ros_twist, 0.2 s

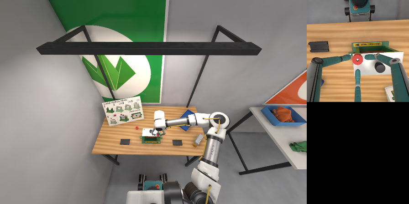R 472 -57 183, 1 0 -100, 57 82 0, 45, tips 0 -29 199, 25 14 200, -25 14 200. Base. Camera 59 -9 1114, 66 -1 -75, -2 -100 0

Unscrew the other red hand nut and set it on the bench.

twist: {linear: {x: 0.002, y: 0.002, z: -0.053}, angular: {x: 0.00, y: 0.00, z: 0.00}}
gripper: {position: 0.044}
thumb: {thumb_x: 0.000, thumb_y: 0.005, thumb_z: 0.000}
index: {index_x: -0.008, index_y: -0.002, index_z: 0.000}
middle: {middle_x: 0.007, middle_y: -0.005, middle_z: 0.000}
cmd_vel: {linear: {x: 0.000, y: 0.000}, angular: {z: 0.00}}
